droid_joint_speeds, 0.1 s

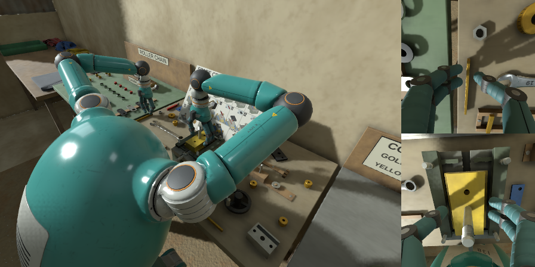R joints 131 46 -76 117 -70 88 10, 362 -2 954, -1 -1 -100, 0 -100 1, 64, tips 0 -41 145, 12 40 147, -12 40 147. L joints 125 112 -103 118 -79 79 -60, 402 422 875, -1 0 -100, 0 -100 0, 16, tips 0 17 146, 12 -16 147, -12 -16 147. Torso joints 378. Base. Camera -99 -435 1453, 58 54 -61, 69 -72 2

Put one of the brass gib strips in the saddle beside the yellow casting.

[0.09, 0.03, 0.11, -0.09, 0.15, 0.12, -0.05, 0.49, 0.000, 0.000, 0.000, 0.000, 0.000, 0.000, 0.000, 0.000, 0.000, -0.15, -0.06, -0.08, 0.02, -0.10, -0.22, 0.04, 0.87, 0.000, 0.000, 0.000, 0.000, 0.000, 0.000, 0.000, 0.000, 0.000, 0.000, 0.000, 0.000, 0.00]
